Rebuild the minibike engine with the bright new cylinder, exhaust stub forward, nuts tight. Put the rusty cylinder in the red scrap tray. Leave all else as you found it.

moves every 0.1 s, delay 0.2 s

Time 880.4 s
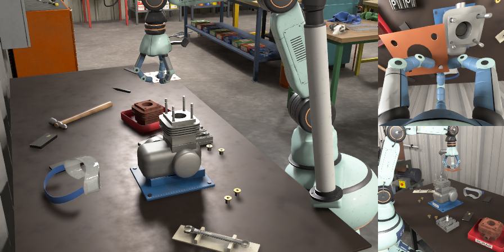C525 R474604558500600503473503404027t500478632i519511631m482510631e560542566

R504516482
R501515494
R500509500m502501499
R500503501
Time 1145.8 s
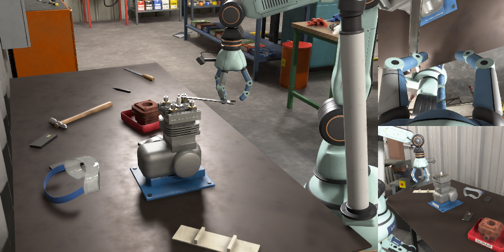C525 R529617563499600500549501587062t500463645i534520647m466520647e612535543

R497503477501508499500t500470502
R497503482501502499500t500464503
Rt500460503
Rt500457503
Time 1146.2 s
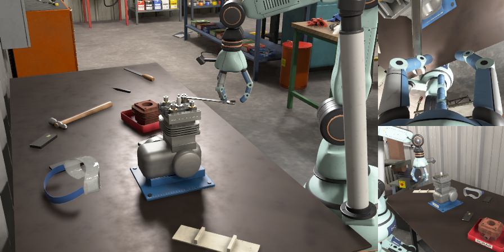C525 R529617560499600500561501579055t500473643i534520647m466520647e613535544

Rt500455502
Rt500452502
R496504485t500451501
R496504487501495499500t500448500i502501500m498501500
R496504496501487499500
R495504506501479499500t500449499
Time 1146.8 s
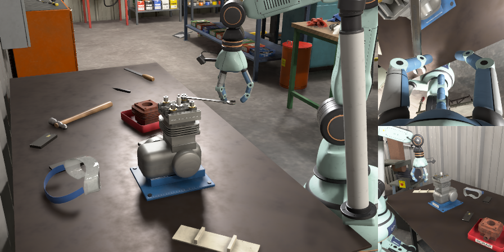C525 R529617560499600500561501579056t500472644i534520647m466520647e613535544

R493504512501475499500
R492505514502476499500
R493504508502484499500t500469496
Rt500479497
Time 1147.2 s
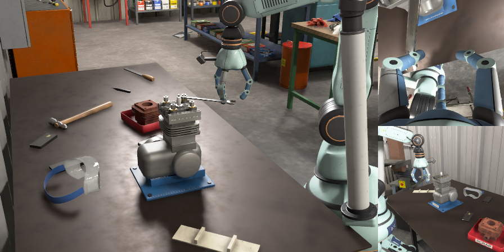C525 R529617566499600499542502591072t500452647i536521647m464521647e611535542

Rt500487498
Rt500492499
Rt500496500
Rt500499500
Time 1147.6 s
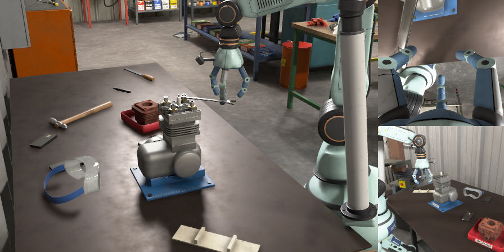C525 R528617569499600499529501596080t500440647i536521647m464521647e608535542

Rt500501500
R498499497t500503500
R498492498t500504500
R497485498501498500500t500501499i494496500m506496500
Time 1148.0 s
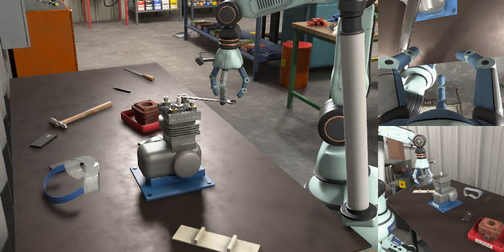C525 R528617568499600500529501596077t500445647i536521647m464521647e608535542

R496479498501493500500t500509499i489494500m510494500
R493478498501485501500t500511500i489494500m510494500
R487486497501472502500t500512500i489494500m510494500
R482495495501461502500t500512500i494496500m509494500
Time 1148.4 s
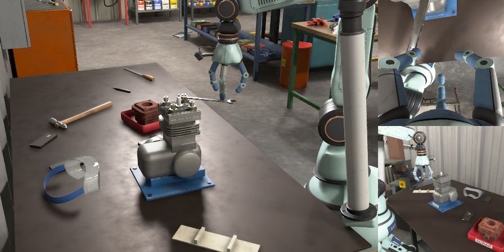C525 R526610568499600501523499597063t500452647i530517647m470517647e609535543

R479499494501456502500t500513500i495497500m504497500
R479500495502455502500t500513500i496497500m504497500
R480500495503455502500t500513500
R480499494503454502500t500504498i493496497m508496497
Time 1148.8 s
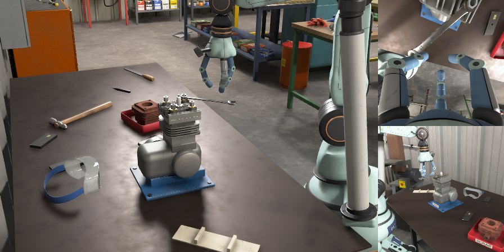C525 R518608566496600501466497594039t500467647i522513647m479512647e604535545

R480499494503455502500t500513494i481489490m519489490
R480500495503456502500t500506498i493496497m507496497
R480500495504455502500t500514496i487493494m512493494
R480499494505456502500t500496504i511507506m489507506
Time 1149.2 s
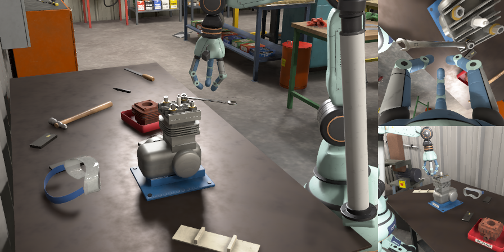C525 R509608563492600503414492551013t500480644i510506642m490506642e598536546

R480499494505456502500i511506505
R480500495505456501500i512507505
R482500495505459501500t500497501
R485500496505466501500
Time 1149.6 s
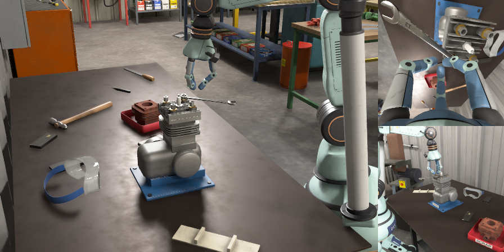C525 R502607561489599504401489495018t500481646i513508645m486508645e594537547

R489500497503475501500
R493500498502485501500
R497499499501493501500
hold
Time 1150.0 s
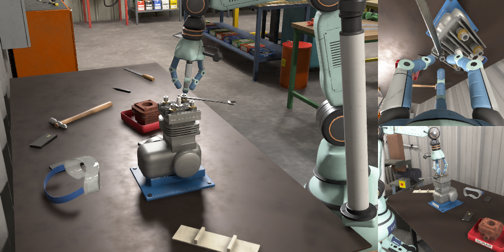C525 R494607560486599504418491444028t500478647i519511647m481511647e589538548

R500500500500500500500
hold
hold
hold
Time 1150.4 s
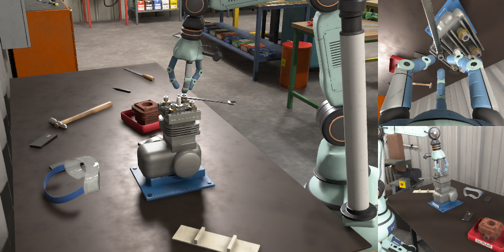C525 R494607559486599504420491440028t500478647i519511647m481511647e589538548

hold
R501505500500498500500
R501511500500497500500
R500513500500497500500
R500513500
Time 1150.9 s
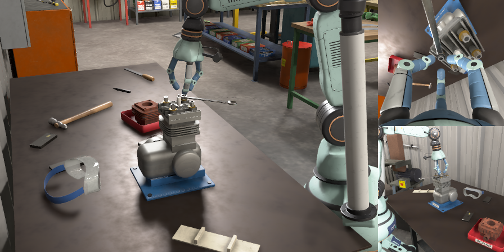C525 R494609559486599504421491439028t500478647i519511647m481511647e589538548

R500511500
R500509500
R500506500
hold
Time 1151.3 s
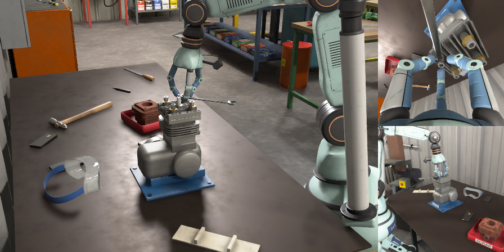C525 R494614559486599504423491437028t500478647i519511647m481511647e588538548

hold
Rt500505500i496498500m505497500
hold
Rt500505500i496498500
Rt500505500i496497500m505497500
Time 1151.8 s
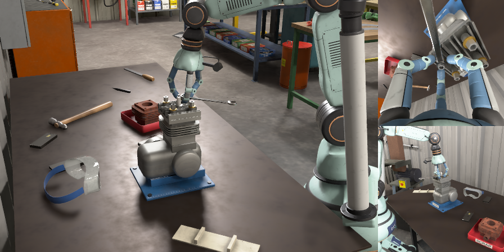C525 R494615559486599504423491437027t500479647i519511647m482511647e588538548

Rt500500499i496497500m505497500
Rt500502499i498499499m502499499
R500500500t500507496i492495495m508495495
Rt500513494i486492491m514492491
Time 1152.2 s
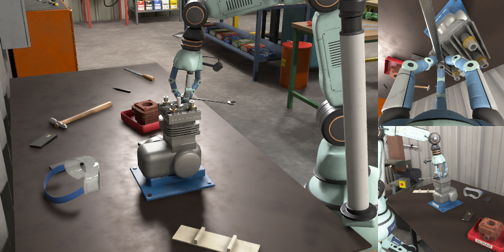C525 R494615559486599504423491437018t500482647i515509648m486508648e588538548

Rt500516492i482490489m518490488
Rt500515493i483490490m517491489
Rt500512495i486491492m514492492
Rt500509496i489492494m511494494
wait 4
R501499499
hold
Rt500510495i488491493m513494493
Rt500512495i486490492m515493492
Rt500513494i485489491m516492491
R500499499500500498500t500514493i484488490m517492490
R500498499499500496500
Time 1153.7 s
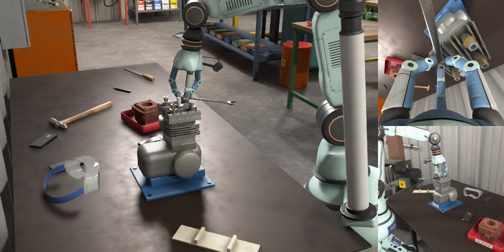C525 R494615560486599504423491437015t500484646i514509646m487507646e588538548

R500498499498500492500
R499497499498500489500
R499496499498500488500
R499496499498500490500
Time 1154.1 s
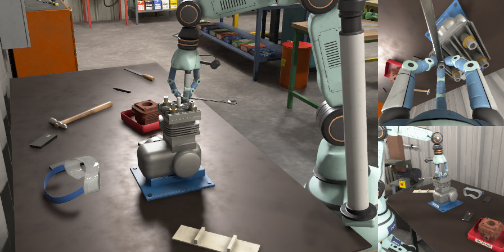C525 R494615560494600502422496438015t500484646i514508646m487507646e584539548

R500497499499500494500
R501498499
hold
hold
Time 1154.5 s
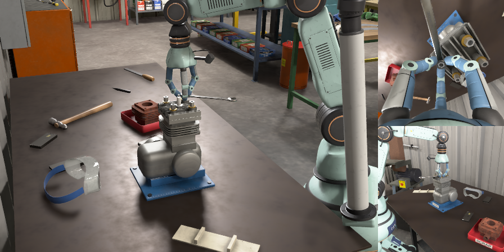C525 R494614560506600500422504438015t500484647i514508646m488507645e576542549

hold
R501499499
hold
Rm516493492
hold
R501497499
R501494499
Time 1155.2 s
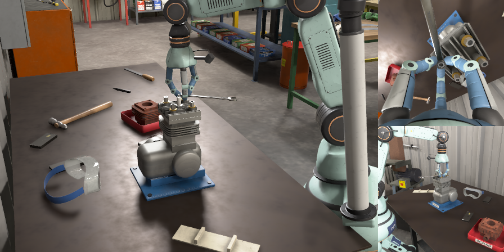C525 R494614560506600500422504438015t500484647i514508646m488507646e576542549

R501491499
R501489499
R500488497500497500500t500512494i486489491m512495494
R499487494500492500500t500510495i487492492m507496496
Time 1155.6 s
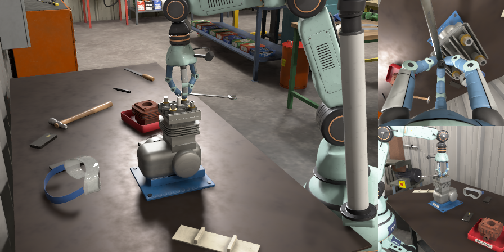C525 R494611559506600500422504438014t500484646i515508647m489507645e576541549

R497489487500484501500t500511495i485491492m508495496
R496494480500475503500t500512494i483491490m509494495
R495498476500472503500t500514493i481490489m510492494
R496499478500474502500i480489488m511492494
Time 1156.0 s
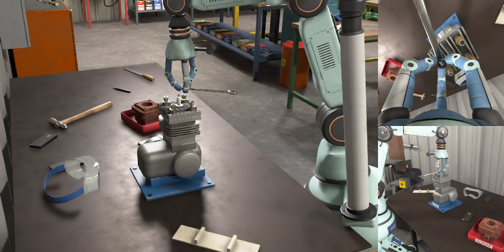C525 R493606556505600500430504428015t500484647i516507647m490508645e577541548

R496500483500479502500
R498500488500485502500
R499500493500492501500
hold
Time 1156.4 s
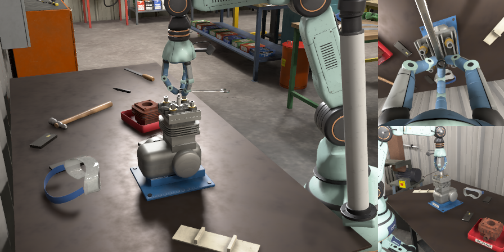C525 R491606547500600502462502407015t500484647i516507647m490507645e578541547

hold
R500499500t501515493m511492494
hold
hold
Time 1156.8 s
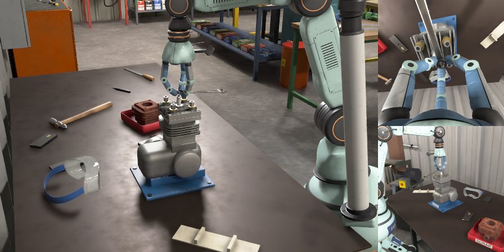C525 R491606545499600502469501405015t500484647i516507647m490507645e578541546

hold
Rt501515492
hold
hold
Rt501514492i480489487m510492494
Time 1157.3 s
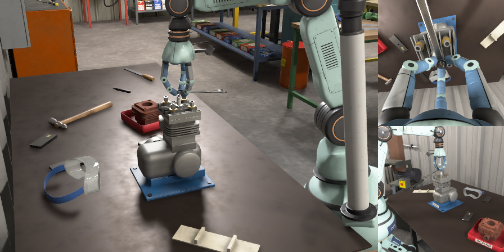C525 R491606545499600502469501405014t500484647i516507647m490507645e578541546

Rt501514492
R500501500t501514492
Rt501515493
Rt501515492i481489488
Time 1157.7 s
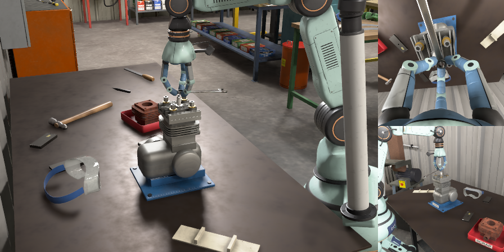C525 R491606545499600502469501405014t500484646i515508646m489506645e578541546

Rt501515493
Rt501515492
R501500500t501515493m511493495
R505501500500499499500t501515492
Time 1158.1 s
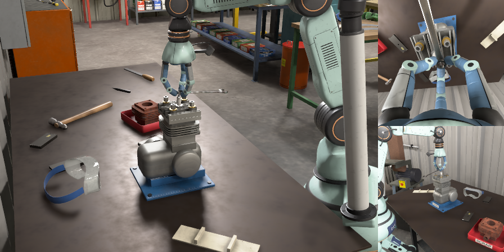C525 R491606545499600502469501405014t500484646i515508646m489506645e578541546

R509501500t502515492m510494495
R514502500501500498500t502515492m511493494
R518504499501500497500t502515492
R517506498500500497500t502515492i481488487
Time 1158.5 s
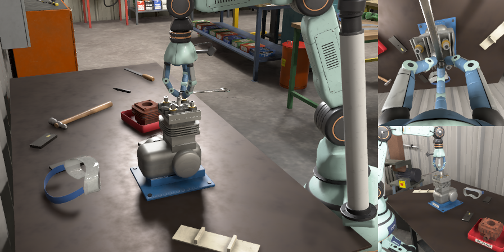C525 R493607545500600502469502405015t500484646i514508646m488506646e581540546

R513507499t502515492
R507507500t502515492
R502507500500500499500t502515492i482489488m511494494
Rt502515492
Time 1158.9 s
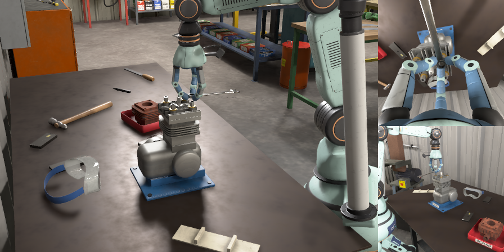C525 R500610545503600502469503405014t500484646i514508646m488506646e585539547

Rt502515492
Rt502515492i482488488
Rt502515492
R500500500t502515492
